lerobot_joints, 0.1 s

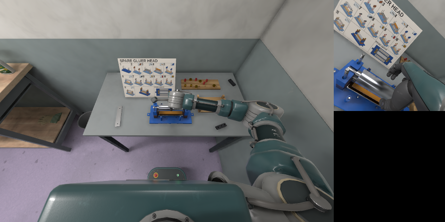R joints 57 35 -86 108 23 -76 81, 517 -30 138, 0 0 -100, 100 -1 0, 58, tips 15 10 124, 24 84 125, 6 83 125, -10 40 66, -21 39 59. Torso joints 830. Base. Head 0 60. Camera 121 -3 735, 50 0 -86, 0 -100 0
{"j1.pos": 57.3, "j2.pos": 34.8, "j3.pos": -85.9, "j4.pos": 108.4, "j5.pos": 23.0, "j6.pos": -76.4, "j7.pos": 80.9, "grip.pos": 61, "thumb_x.pos": 14.8, "thumb_y.pos": 10.1, "thumb_z.pos": 124.1, "index_x.pos": 24.2, "index_y.pos": 83.6, "index_z.pos": 125.0, "middle_x.pos": 6.3, "middle_y.pos": 83.1, "middle_z.pos": 125.1, "ring_x.pos": -9.7, "ring_y.pos": 40.4, "ring_z.pos": 65.9, "little_x.pos": -21.5, "little_y.pos": 39.0, "little_z.pos": 59.2, "t1.pos": 829.8, "forward.pos": 0.0, "left.pos": 0.0, "turn_left.pos": 0.0, "pan.pos": -0.1, "tilt.pos": 59.6}

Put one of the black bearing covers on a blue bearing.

{"j1.pos": 60.4, "j2.pos": 35.9, "j3.pos": -83.4, "j4.pos": 112.6, "j5.pos": 27.1, "j6.pos": -81.8, "j7.pos": 80.9, "grip.pos": 79, "thumb_x.pos": 14.8, "thumb_y.pos": -0.5, "thumb_z.pos": 124.1, "index_x.pos": 24.2, "index_y.pos": 94.3, "index_z.pos": 125.0, "middle_x.pos": 6.3, "middle_y.pos": 93.9, "middle_z.pos": 125.1, "ring_x.pos": -9.8, "ring_y.pos": 39.7, "ring_z.pos": 65.4, "little_x.pos": -21.2, "little_y.pos": 39.0, "little_z.pos": 59.2, "t1.pos": 829.1, "forward.pos": 0.0, "left.pos": 0.0, "turn_left.pos": 0.0, "pan.pos": -0.1, "tilt.pos": 59.6}
